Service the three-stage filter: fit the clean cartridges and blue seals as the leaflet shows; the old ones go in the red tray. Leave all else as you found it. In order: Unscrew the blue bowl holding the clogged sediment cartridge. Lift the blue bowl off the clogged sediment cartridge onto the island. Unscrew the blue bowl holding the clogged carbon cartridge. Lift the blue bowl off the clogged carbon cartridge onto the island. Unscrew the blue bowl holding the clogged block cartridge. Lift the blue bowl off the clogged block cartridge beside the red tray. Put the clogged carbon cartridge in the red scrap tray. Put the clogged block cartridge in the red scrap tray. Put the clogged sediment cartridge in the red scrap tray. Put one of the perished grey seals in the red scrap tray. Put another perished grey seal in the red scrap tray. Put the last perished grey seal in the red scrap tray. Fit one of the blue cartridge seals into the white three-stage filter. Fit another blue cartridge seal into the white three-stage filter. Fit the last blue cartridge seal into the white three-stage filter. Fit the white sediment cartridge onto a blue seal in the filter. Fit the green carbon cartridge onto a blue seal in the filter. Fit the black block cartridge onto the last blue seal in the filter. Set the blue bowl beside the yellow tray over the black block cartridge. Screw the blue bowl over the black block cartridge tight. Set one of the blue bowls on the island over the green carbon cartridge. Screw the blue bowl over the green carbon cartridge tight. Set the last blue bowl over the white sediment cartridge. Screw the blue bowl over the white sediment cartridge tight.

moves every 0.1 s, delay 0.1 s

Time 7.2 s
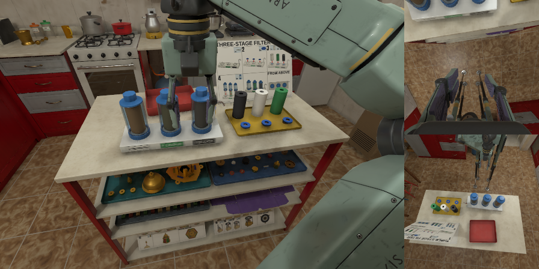C540 R495553330500600500600500505056e563529284 E498539

hold
Re501507507
Re502512512
hold
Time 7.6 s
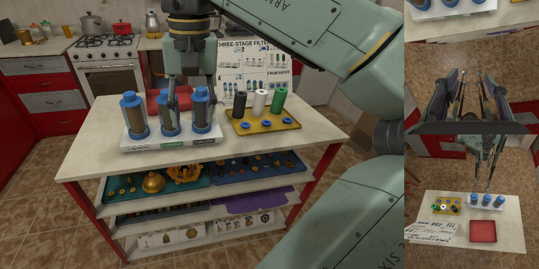C540 R495552330500600500600500506056e564530285 E498539

hold
hold
B502500500
B509499499
B520497496
